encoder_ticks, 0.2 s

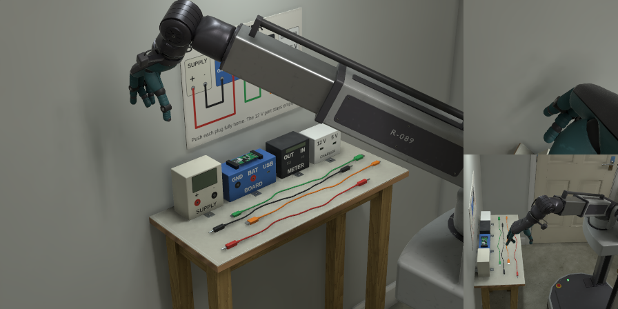R joints -37 115 181 -22 -84 33, 638 380 427, 0 0 -100, 100 0 0, 81, tips 15 -10 122, 18 103 119, 4 69 118, -13 78 121, -27 85 105. Torso joints 699. Base. Camera -550 1185 1041, 67 -58 -46, -67 -74 -4
1624,3355,181,1803,1088,2429,81,15,-10,122,18,103,119,4,69,118,-13,78,121,-27,85,105,699,0,0,2048

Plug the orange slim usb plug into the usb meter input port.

1624,3355,182,1803,1088,2429,65,15,-10,122,16,103,119,6,37,88,-9,33,83,-19,33,74,699,0,0,2048
